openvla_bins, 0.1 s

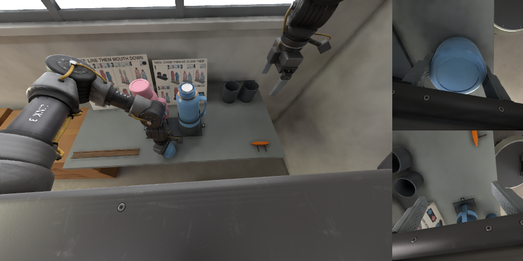R 274 -185 487, 0 49 87, -1 87 -49, 110. L -156 102 707, 0 49 87, -35 81 -46, 77. Base. Camera 694, 0 -49 -87

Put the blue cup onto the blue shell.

128 128 128 128 128 128 255 128 124 121 128 128 128 157 128 128 128
